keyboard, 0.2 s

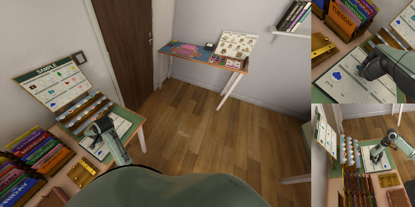R -373 685 297, 0 100 0, -94 -1 34, 0, tips 19 43 149, 21 70 150, 8 53 90, -14 48 80. Base. Camera 722, 0 75 67, 100 0 0

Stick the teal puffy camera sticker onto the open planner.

> index 0 1 -1
